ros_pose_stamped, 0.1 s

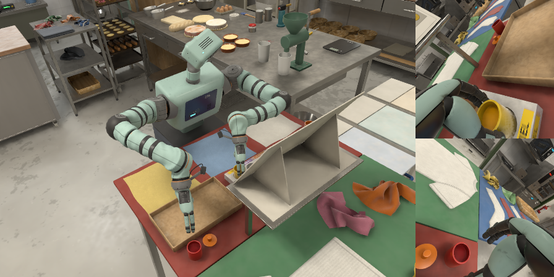R 652 -412 988, 0 0 -100, 87 -50 0, 66, tips 13 1 105, 18 79 105, 4 79 105. L 514 -82 905, 0 0 -100, -87 50 0, 43, tips 12 -8 104, 20 -64 106, 5 -64 105. Base. Camera 1230 -691 1828, -66 43 -62, 59 80 -7
right_pose: {position: {x: 0.6522, y: -0.4123, z: 0.9885}, orientation: {x: -0.865, y: -0.502, z: -0.002, w: 0.001}}
right_gripper: {position: 0.0656}
right_thumb: {thumb_x: 0.0128, thumb_y: 0.0006, thumb_z: 0.1046}
right_index: {index_x: 0.0175, index_y: 0.0790, index_z: 0.1054}
right_middle: {middle_x: 0.0035, middle_y: 0.0786, middle_z: 0.1054}
left_pose: {position: {x: 0.5142, y: -0.0819, z: 0.9054}, orientation: {x: 0.501, y: -0.866, z: 0.001, w: 0.000}}
left_gripper: {position: 0.0430}
left_thumb: {thumb_x: 0.0123, thumb_y: -0.0083, thumb_z: 0.1045}
left_index: {index_x: 0.0198, index_y: -0.0638, index_z: 0.1055}
left_middle: {middle_x: 0.0052, middle_y: -0.0639, middle_z: 0.1050}
base: {forward: 0.0000, left: 0.0000, turn_left: 0.000}

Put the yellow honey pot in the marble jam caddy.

right_pose: {position: {x: 0.6522, y: -0.4124, z: 0.9884}, orientation: {x: -0.865, y: -0.502, z: -0.002, w: 0.000}}
right_gripper: {position: 0.0658}
right_thumb: {thumb_x: 0.0130, thumb_y: 0.0005, thumb_z: 0.1043}
right_index: {index_x: 0.0176, index_y: 0.0791, index_z: 0.1054}
right_middle: {middle_x: 0.0035, middle_y: 0.0778, middle_z: 0.1054}
left_pose: {position: {x: 0.5136, y: -0.0816, z: 0.8997}, orientation: {x: 0.501, y: -0.866, z: 0.001, w: 0.000}}
left_gripper: {position: 0.0280}
left_thumb: {thumb_x: 0.0131, thumb_y: -0.0270, thumb_z: 0.1018}
left_index: {index_x: 0.0188, index_y: -0.0548, index_z: 0.1041}
left_middle: {middle_x: 0.0051, middle_y: -0.0548, middle_z: 0.1026}
base: {forward: 0.0001, left: 0.0000, turn_left: 0.000}
